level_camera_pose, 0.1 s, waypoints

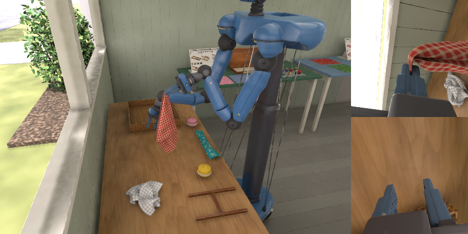R -171 802 1353, -36 93 -8, -90 -37 -21, 41. L -52 490 1174, -88 42 -20, 42 91 9, 2. Base. Camera 929, -1 48 88, 100 2 0
R457700588464593492410463479041 L487622544412542480542591509002 B500500500

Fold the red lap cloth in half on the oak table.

L487622544412543480542590509004
